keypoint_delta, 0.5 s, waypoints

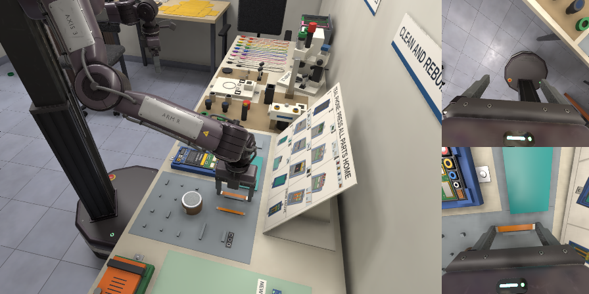R 55 640 487, 0 100 0, 97 0 -25, 85. L -265 489 1050, 0 100 0, 31 0 -95, 110. Base. Camera 652, 1 68 74, 100 -2 0

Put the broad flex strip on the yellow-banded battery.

R491476513503500496495500498 L500500501500500499500500499 B500500500
